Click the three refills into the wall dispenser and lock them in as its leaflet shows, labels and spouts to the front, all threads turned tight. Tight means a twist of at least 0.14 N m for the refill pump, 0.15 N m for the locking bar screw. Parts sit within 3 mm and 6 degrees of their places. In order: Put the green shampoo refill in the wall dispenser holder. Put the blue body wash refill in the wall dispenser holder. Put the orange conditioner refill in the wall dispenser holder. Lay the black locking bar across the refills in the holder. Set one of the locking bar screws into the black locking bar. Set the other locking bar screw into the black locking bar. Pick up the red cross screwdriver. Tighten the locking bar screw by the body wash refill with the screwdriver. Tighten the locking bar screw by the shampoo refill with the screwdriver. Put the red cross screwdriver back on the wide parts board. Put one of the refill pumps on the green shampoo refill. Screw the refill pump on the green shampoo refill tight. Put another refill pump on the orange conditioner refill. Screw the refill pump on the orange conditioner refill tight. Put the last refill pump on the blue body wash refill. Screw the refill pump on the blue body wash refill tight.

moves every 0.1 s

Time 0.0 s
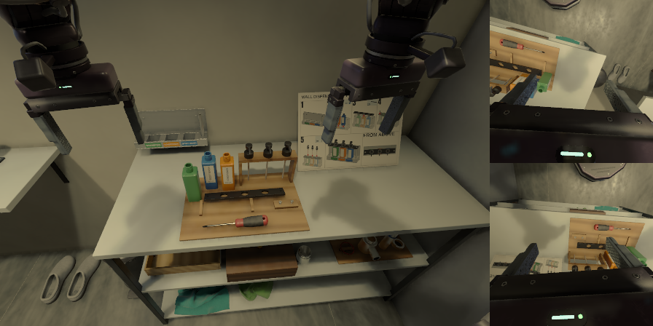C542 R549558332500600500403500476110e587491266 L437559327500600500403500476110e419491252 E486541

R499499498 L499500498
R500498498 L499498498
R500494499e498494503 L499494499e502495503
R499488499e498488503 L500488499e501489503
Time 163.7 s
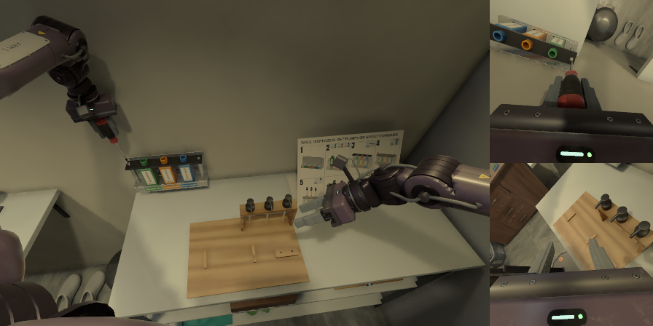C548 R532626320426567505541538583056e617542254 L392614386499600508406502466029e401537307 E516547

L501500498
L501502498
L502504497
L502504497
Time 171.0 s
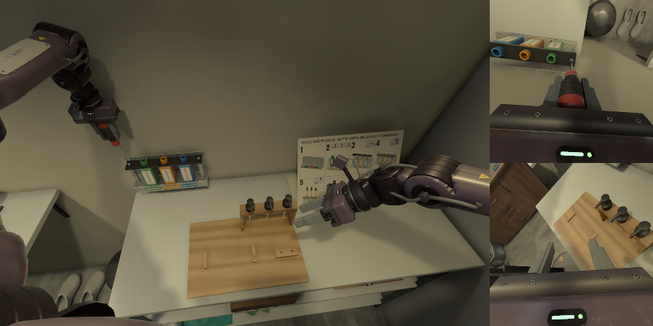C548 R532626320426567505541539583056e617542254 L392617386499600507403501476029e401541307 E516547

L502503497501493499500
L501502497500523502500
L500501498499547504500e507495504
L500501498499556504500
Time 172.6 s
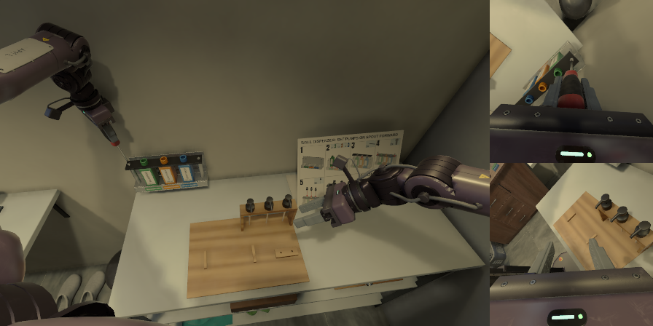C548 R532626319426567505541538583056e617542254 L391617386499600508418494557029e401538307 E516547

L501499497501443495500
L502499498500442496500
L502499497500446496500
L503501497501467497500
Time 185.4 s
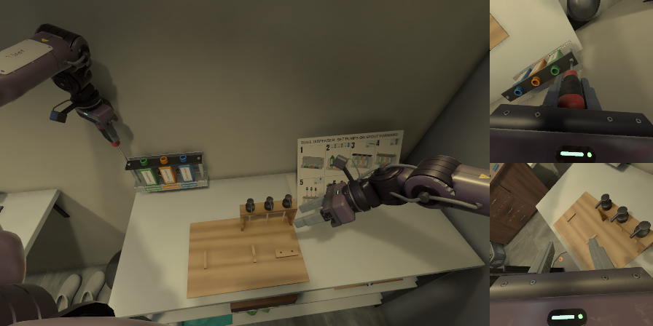C548 R532626320426567505541538583056e617542254 L391618386499600508408496538029e401539307 E516547

L503498498501443495500
L502499497500446496500
L501501497500467498500
L501503498500489499500
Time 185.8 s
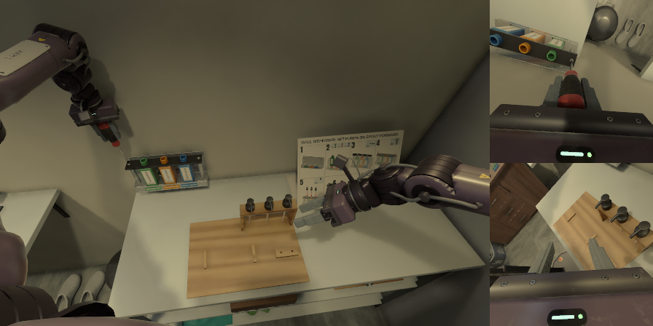C548 R532626319426567505541539583056e617541254 L392618386499600508405501467029e401542307 E516547

L501502498
hold
hold
L501502498500525502500
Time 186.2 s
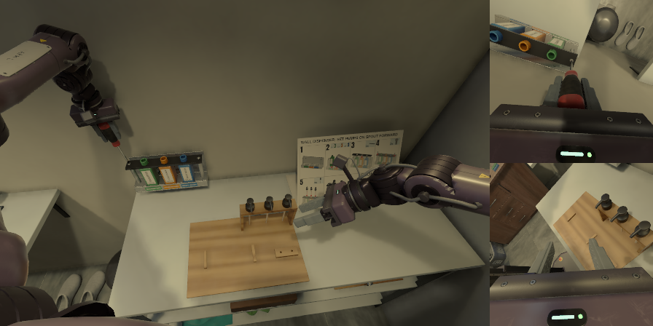C547 R532626320426567505541538583056e617542255 L392618386499600508406502465029e401542308 E516547

L500502497500550504500
L500501498499558504500e504493501
L500501498499559504500
L501501498499559505500
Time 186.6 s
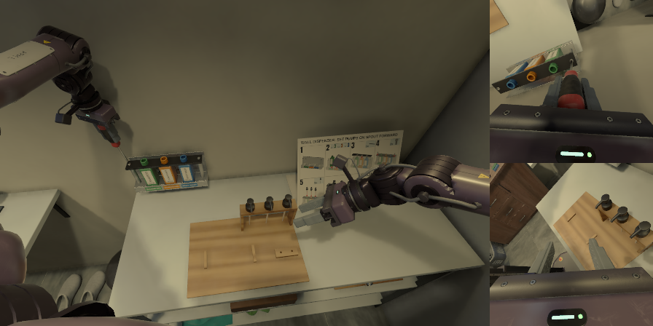C547 R532626320426567505541538583056e617542255 L391619386499600508410496544029e401539307 E516547

L501501499499559505500
L501501499499559504500
L501500498500556504500
L501498498500535502500
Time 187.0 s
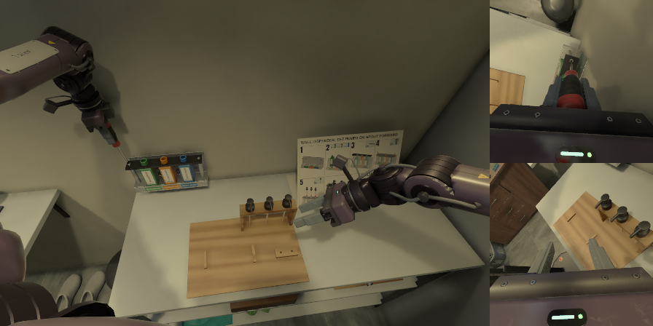C547 R532626320426567505541539583056e617542254 L391619386498600508475492597029e402537307 E516547

L501496498500508500500
L502496498501478498500
L502496497501454496500
L502498496501445495500
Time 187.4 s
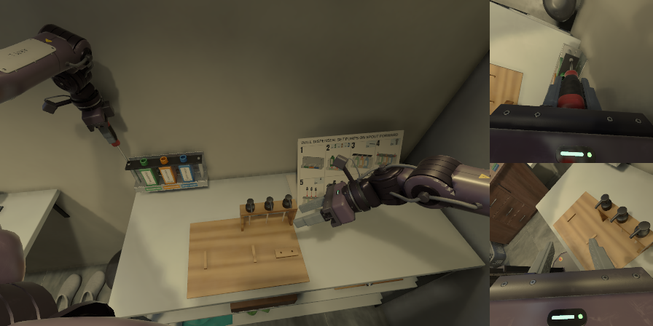C548 R532626319426567505541539583056e617542254 L391618386499600508451493587029e402538307 E516547

L502499496501443496500
L501499497500442496500e505505504
L501499498500442495500
L502498498501442496500
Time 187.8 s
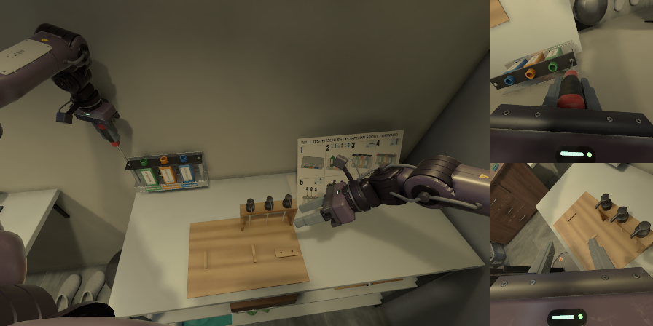C548 R532626320426567505541538583056e617542254 L391618386499600508401498517029e401540307 E516547

L503499497501446496500e504503504
L502501497500467497500
L502502497500493499500
L501502497500523502500
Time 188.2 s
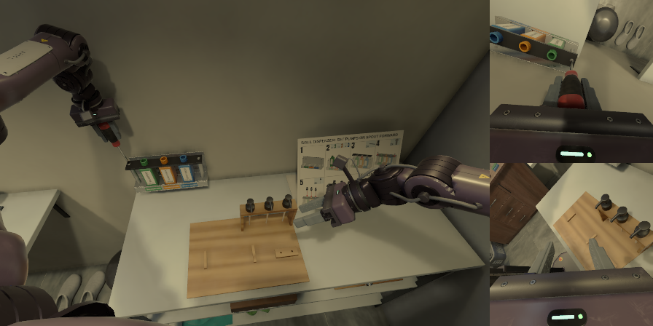C548 R532626320426567505541538583056e617542254 L392618386499600508405501468029e401541307 E516547

L500502497500547503500
L500501498499557504500
L500501498499558505500
L501501498500559505500e505493503
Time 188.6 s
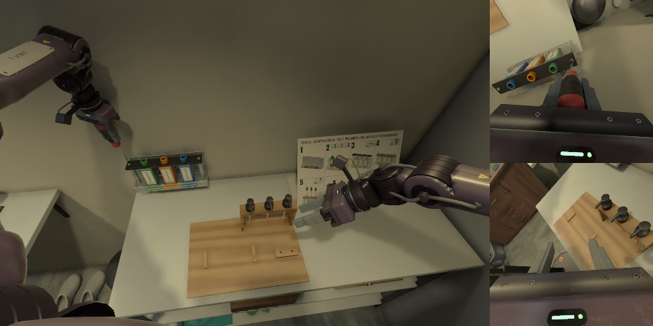C547 R532626320426567505541538583056e617542255 L391619386499600508410496544029e401540307 E516547

L501501498500559504500
L501501499499559504500
L501500499499555504500
L501498499500535503500
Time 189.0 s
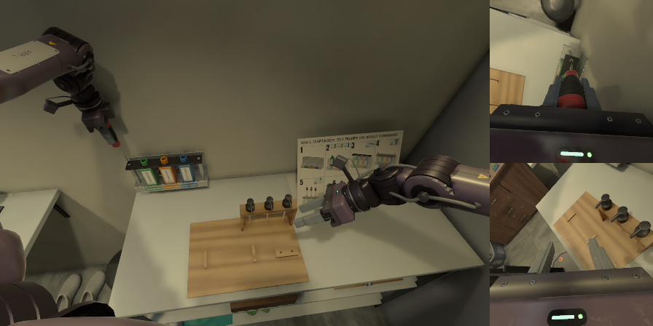C547 R532627320426567505541538583056e617542255 L391619386499600508475492597029e402537307 E516547

L502496498500509500500
L502496497501478498500
L502497497501454496500
L501498496501444495500
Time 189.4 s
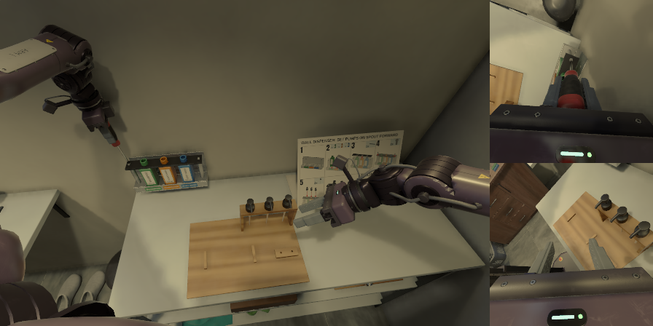C548 R532627319426567505541539583056e617542254 L391618386499600508451493587029e402538307 E516547

L501499496501443496500
L502499497500442496500
L502499497500442495500e506505505
L503499498501443496500
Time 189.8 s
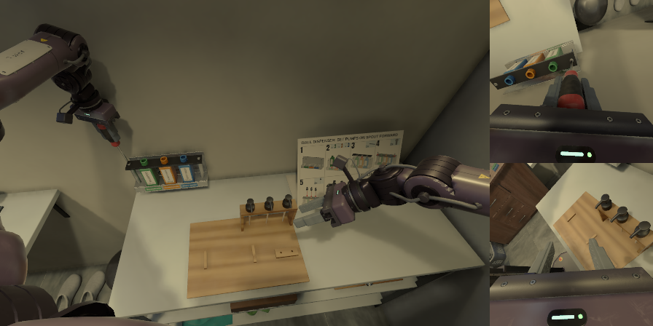C548 R532626320426567505541538583056e617542254 L392618386499600507402498517029e401541307 E516547

L502498498501446496500
L501501497500466497500
L501503497500493499500e505499503
L501502497500523502500
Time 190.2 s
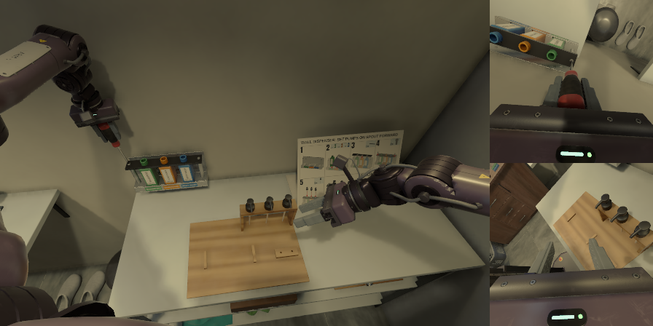C548 R532626320426567505541538583056e617542254 L392619386499600508405502468029e401541307 E516547

L501501497500547504500
L500501498499557505500
L500501499499558504500
L500501499499559505500
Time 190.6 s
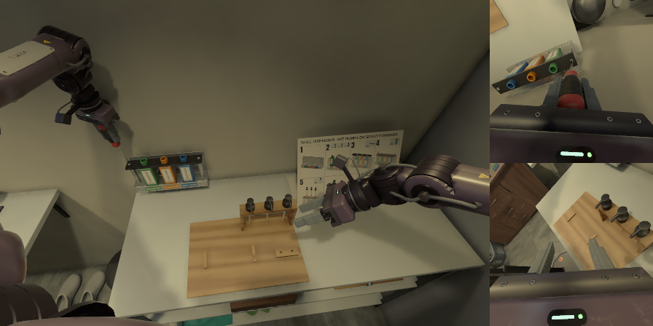C547 R532626320426567505541538583056e617542255 L391619386499600508410496544029e401539307 E516547

L501501498500559505500e505493503
L501501498500559504500
L501500499500555504500
L501498499499535503500
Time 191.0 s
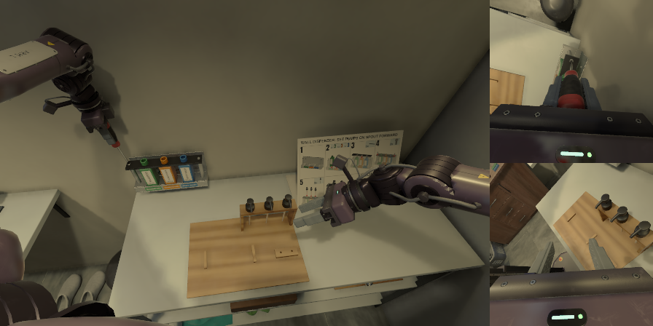C547 R532626320426567505541538583056e617542255 L391619386499600508475492597029e402536307 E516547

L502496499500509501500
L502496497501478498500
L502496497501454496500
L501498496501444495500
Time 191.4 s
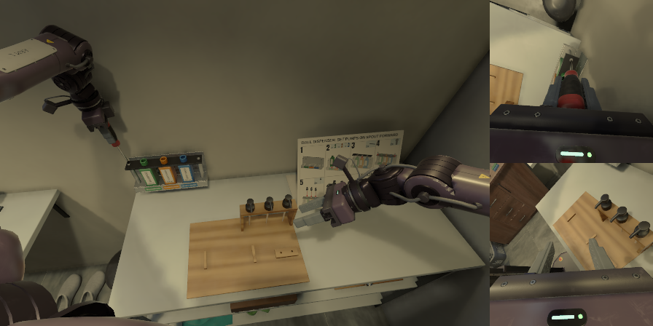C548 R532626319426567505541539583056e617542254 L391618386499600508451493587029e402537306 E516547

L502499496501442495500
L502499497501443496500
L502499498500443496500
L502499498500442495500e507503505
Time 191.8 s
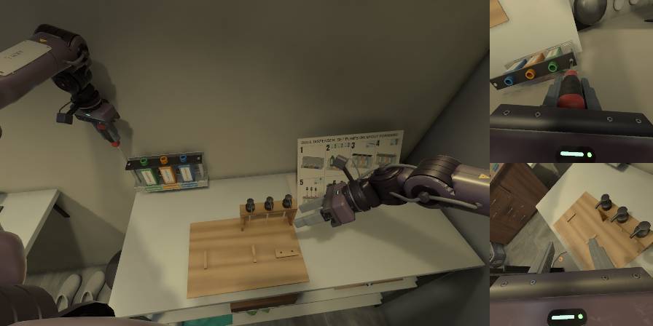C548 R532626320426567505541538583056e617542254 L392618386499600508402498517029e401541307 E516547

L502499498501446496500
L502500497501467498500
L501503496500489499500
hold
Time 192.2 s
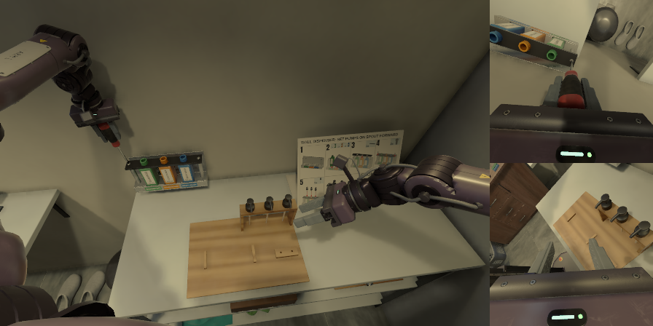C548 R532626320426567505541538583056e617541254 L392618386499600508406502466029e400541307 E516547

L501502498
hold
hold
L501502498500525502500
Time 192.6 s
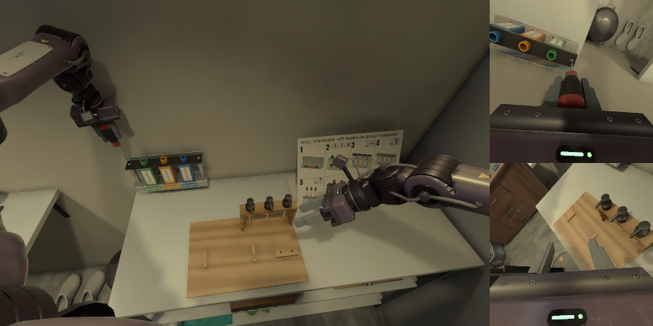C547 R532626320426567505541538583056e617542255 L392618386499600508406501466029e401541308 E516547

L500502498500549503500
L500501498499558504500
L500501498499559505500
L501501498500559505500
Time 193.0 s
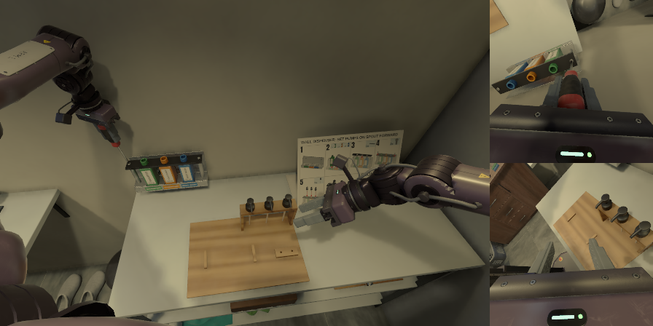C547 R532626320426567505541538583056e617542255 L391619386499600508410496544029e401540307 E516547

L501501498500559504500e505493503
L500501499499560504500
L501501499499555504500
L502499499500534503500
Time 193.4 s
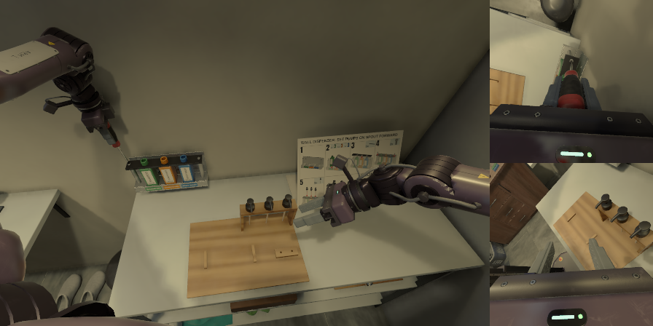C547 R532626320426567505541538583056e617542255 L391619386499600508475492597029e402537307 E516547

L502497498500509500500
L501496498501479498500
L502496497501454496500
L502497497501444495500
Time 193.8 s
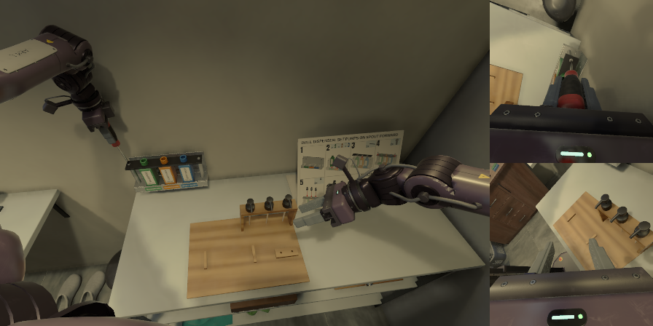C548 R532626319426567505541539583056e617542254 L391618386499600508451493587029e402538307 E516547

L502499496501443495500
L502499497501443496500
L501499497500442496500
L502499497500442495500e507505506
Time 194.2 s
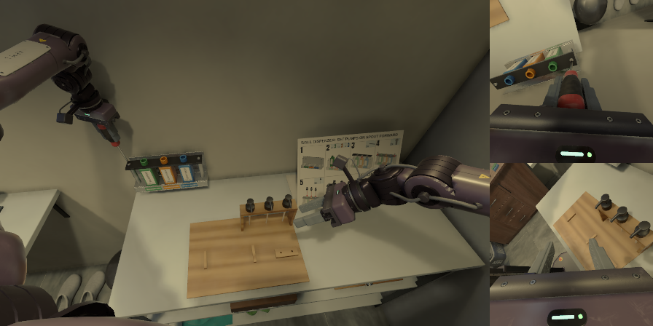C548 R532626320426567505541538583056e617542254 L391618386499600508401498517029e401541307 E516547

L503499498501447496500
L502500498501467498500
L501503497500492499500
L501502497500523501500e505497503
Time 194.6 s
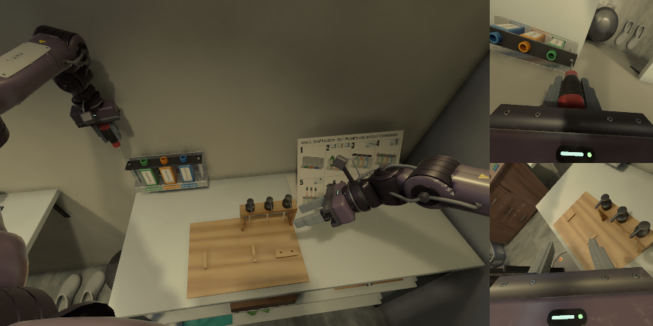C548 R532627320426567505541538583056e617542254 L392619386499600508405501468029e401543307 E516547

L501502497500547504500
L500501498499557504500
L500501499499559504500
L501501499499559505500e506494503
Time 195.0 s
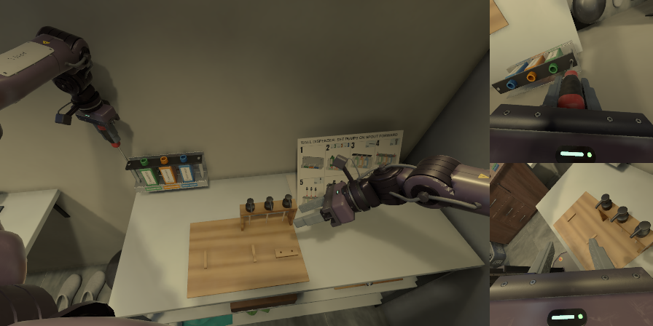C547 R532626320426567505541538583056e617542255 L391619386499600508410496544029e401540307 E516547

L501501498500559505500
L501501498500559504500
L501501499499555504500
L501499499499535502500
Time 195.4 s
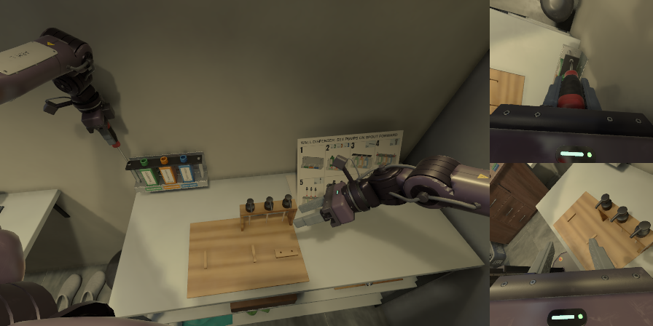C547 R532627320426567505541538583056e617542255 L391619386499600508475492597029e402537307 E516547

L502497498500509500500
L502496497501478498500
L502496497501454496500
L502497497501444495500
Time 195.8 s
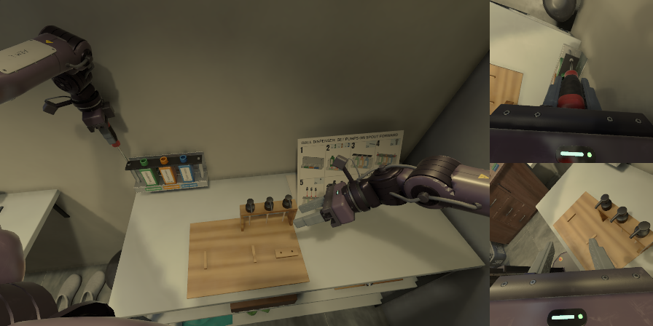C548 R532627319426567505541539583056e617542254 L391618386499600508451493587029e401538307 E516547

L502499497501443495500
L502499497501443496500e504505504
L501499497500442496500
L502499498500442495500
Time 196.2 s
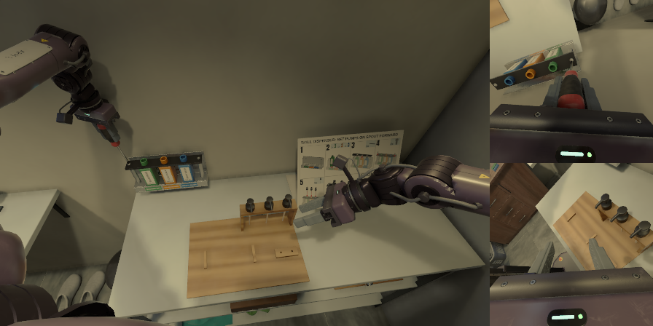C548 R532626320426567505541539583056e617542254 L391618386499600508402498517029e401540307 E516547

L502499497501446496500e504503504
L501501497501467498500
L501502497500493499500
L501502497500523502500
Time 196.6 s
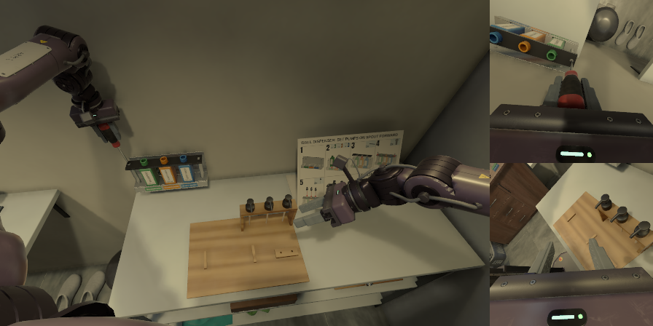C548 R532626320426567505541538583056e617542254 L392619386499600508405502468029e401542307 E516547

L501502498500547504500
L500501498499556504500
L500501498499558504500
L501501498499559505500e506493503
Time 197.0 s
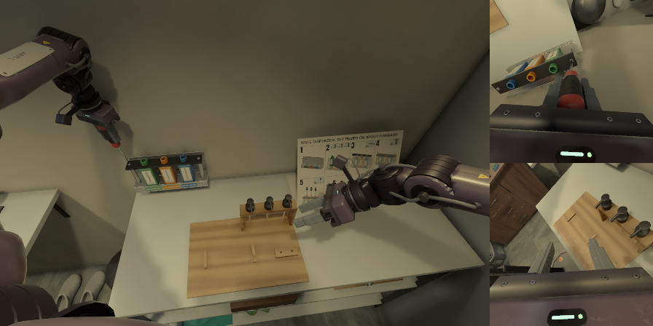C547 R532627320426567505541538583056e617542255 L391619386499600508410496544029e401540307 E516547

L501501499500559505500
L501501499499559504500
L501501499499555504500
L501499498500534502500
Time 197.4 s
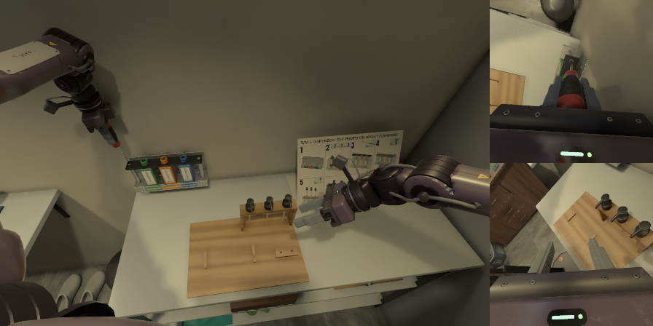C547 R532627320426567505541538583056e617542255 L391619386499600508476492597029e402537308 E516547

L501497498500508500500
L502496498500479498500
L502496497501455496500
L502498496502444496500
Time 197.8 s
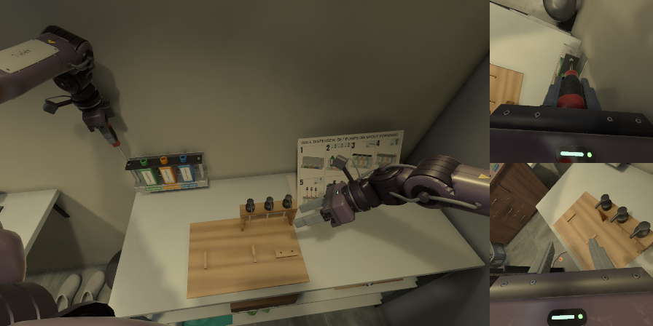C548 R532627319426567505541539583056e617542254 L391618386499600507451493587029e402538307 E516547

L502499496501442495500
L502499497501442495500e505505505
L502499497500442495500
L502498498500443496500
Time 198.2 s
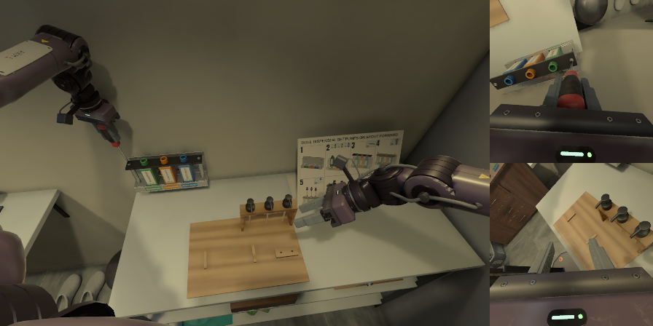C548 R532626320426567505541538583056e617542254 L392618386499600508401498517029e401540307 E516547

L502499498500447496500
L502501497501467497500
L501503497501488499500
hold
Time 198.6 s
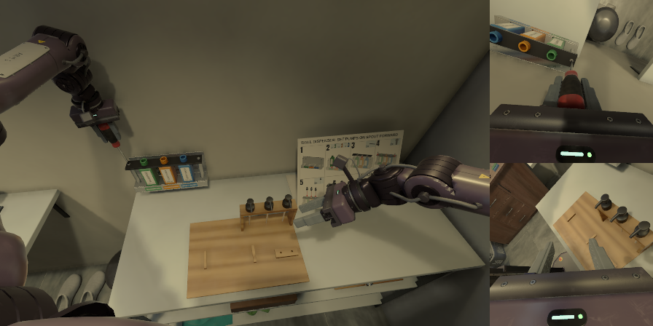C548 R532626320426567505541538583056e617542254 L392619386499600508406502466029e400542307 E516547

L501502498
hold
hold
L501502498499525502500
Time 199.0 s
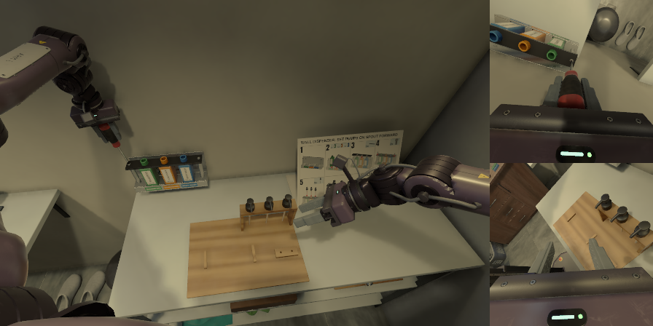C547 R532626320426567505541538583056e617542255 L392619386499600508406502465029e401543307 E516547

L500502498499550504500e505494502
L500502498499559504500
L500502498499559504500
L501502498499559505500
